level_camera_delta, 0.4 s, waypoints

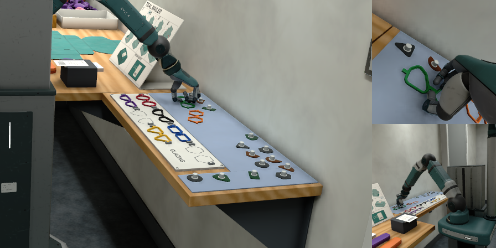R 66 657 2097, -1 100 7, 99 0 11, 7, tips 17 31 107, 18 63 108, 6 43 75. Base. Camera 653, 4 33 94, 99 -11 0

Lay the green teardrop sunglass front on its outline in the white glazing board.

R500505500500499500494t500505500i500496500m500500499 B500500500
